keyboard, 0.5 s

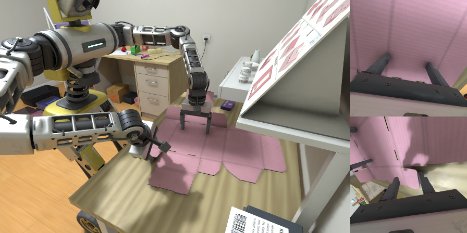R -83 438 494, 16 85 50, -26 52 -81, 50. L 79 458 647, -1 100 -5, -95 0 30, 96. Base. Camera 473, -1 52 85, 100 1 0

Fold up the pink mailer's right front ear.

R> d20 r13 w65 k7 j2 x15
